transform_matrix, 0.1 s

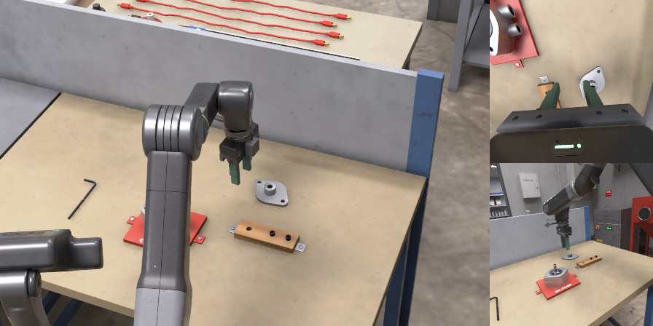R 692 107 107, -1 0 -100, 99 -10 -1, 46. Base. Camera -619 -512 1443, 67 31 -67, 38 -92 -5
matrix: 0.105 0.994 -0.012 0.692 0.995 -0.105 0.001 0.107 0.000 -0.012 -1.000 0.107; gripper: 0.046
base: 0.000 0.000 0.000

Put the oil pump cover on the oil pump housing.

matrix: -0.087 0.996 -0.002 0.726 0.996 0.087 0.000 0.075 0.000 -0.002 -1.000 0.090
